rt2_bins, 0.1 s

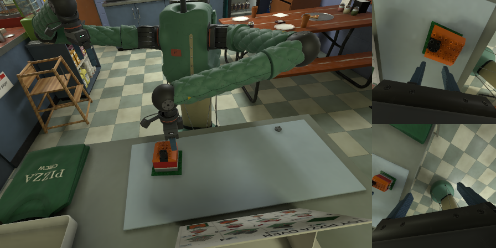R 576 -324 386, 0 0 -100, -52 -85 0, 110. L 792 83 153, 0 0 -100, -95 -32 0, 41. Base. Camera 1290 278 715, -72 -20 -66, -20 98 -8

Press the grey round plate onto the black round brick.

0 128 128 128 128 128 128 0 119 144 126 127 127 137 139 128 128 128
